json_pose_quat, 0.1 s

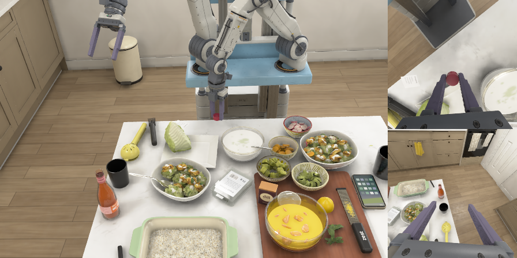R 647 -509 464, 68 -25 -69, -34 -94 1, 80. L 490 -136 83, 0 -1 -100, 52 85 -1, 30. Camera 1782 -124 1035, -78 -7 -62, -4 100 -6
{"right": {"position": [0.647, -0.509, 0.464], "rotation": [0.073, 0.905, -0.154, 0.389], "gripper": 0.080}, "left": {"position": [0.490, -0.136, 0.083], "rotation": [0.002, 0.270, 0.963, -0.004], "gripper": 0.030}}

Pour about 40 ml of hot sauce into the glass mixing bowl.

{"right": {"position": [0.716, -0.524, 0.455], "rotation": [0.070, 0.874, -0.172, 0.448]}, "left": {"position": [0.516, -0.108, 0.125], "rotation": [0.018, 0.217, 0.976, -0.012], "gripper": 0.025}}
